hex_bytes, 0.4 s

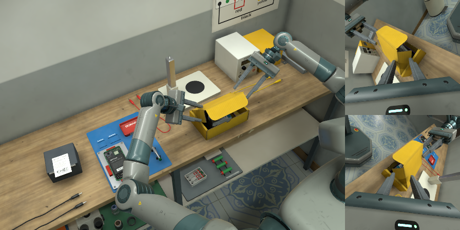R 238 957 1000, -63 68 -38, -77 -44 47, 55. L 45 974 899, 65 67 36, -16 58 -80, 47. Base. Camera 1081, -5 74 68, 100 6 0

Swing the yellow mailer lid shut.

9678047508F083FEA47DD800800800800800800A2F800800800
